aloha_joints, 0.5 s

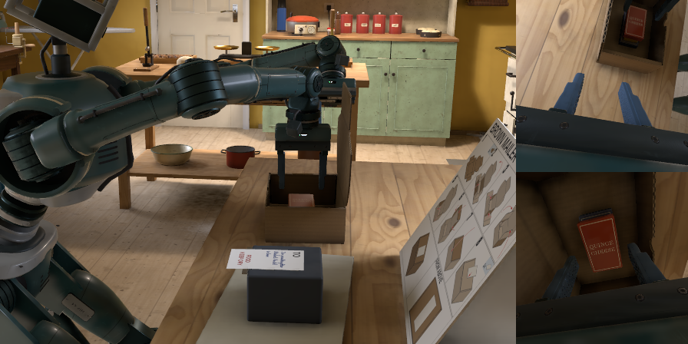R joints 113 8 -109 70 -64 84 -34, 519 -14 88, 0 0 -100, -100 0 0, 70. L joints 97 35 -77 52 122 -93 -67, 593 198 160, -1 -63 -77, -100 1 0, 50. Torso joints 249. Base. Camera 478 -1391 500, -3 96 -27, 100 4 1
[1.685, 0.617, -1.346, 0.908, 2.122, -1.623, -1.173, 0.45, 1.967, 0.145, -1.901, 1.219, -1.109, 1.465, -0.587, 0.64, 0.249, 0.000, 0.000, 0.000]

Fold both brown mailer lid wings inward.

[1.679, 0.607, -1.344, 0.910, 2.116, -1.610, -1.166, 0.45, 2.051, 0.469, -1.831, 1.394, -1.046, 1.480, -0.693, 0.54, 0.249, 0.000, 0.000, 0.000]
